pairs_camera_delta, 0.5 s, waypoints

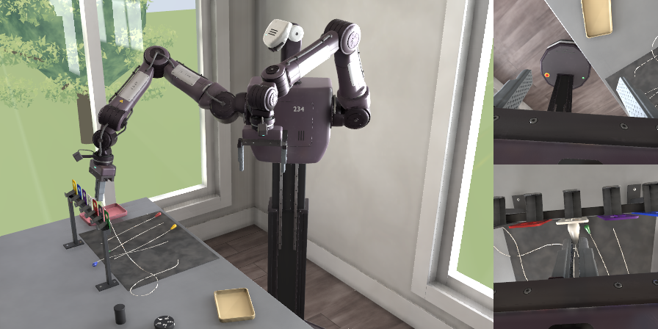R -508 111 1910, -16 96 24, -58 -29 76, 7. L 45 7 1622, 1 93 37, -99 -4 10, 110. Camera 1049, 0 -93 -37

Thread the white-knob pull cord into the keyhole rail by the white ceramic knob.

R: position x=-12 y=+0 z=-9 rotation rx=-0.1 ry=+0.3 rz=+0.6 grip=-1 | L: position x=+1 y=-1 z=+0 rotation rx=-0.1 ry=+0.0 rz=+0.1
